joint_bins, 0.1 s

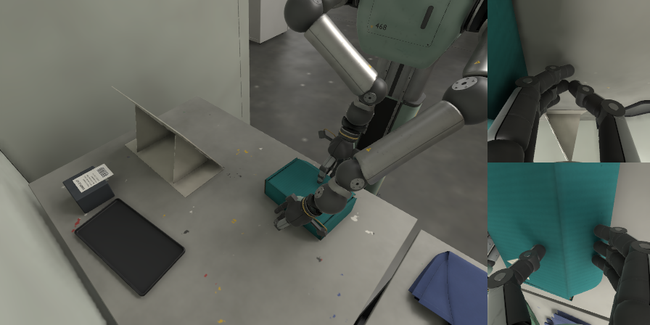R joints 95 -7 -126 103 -63 -24 25, 462 28 879, 38 -4 -92, -92 9 -38, 64, tips 0 -41 145, 23 40 146, 0 41 147, -23 39 147. L joints 79 9 -126 48 -22 30 -27, 681 0 836, 9 -53 -84, 100 7 6, 0, tips 0 8 145, 23 -2 146, 0 -6 148, -23 -19 146. Torso joints 815. Base. Camera 1100 263 1583, -50 -49 -71, -68 73 -3

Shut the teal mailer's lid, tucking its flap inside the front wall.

129 131 131 126 129 137 122 132 128 128 128 128 128 128 128 129 127 128 128 128 128 128 128 128 128 128 128 0 128 128 128 128 128 128 128 128 128 128 128 128 128 128 128 128
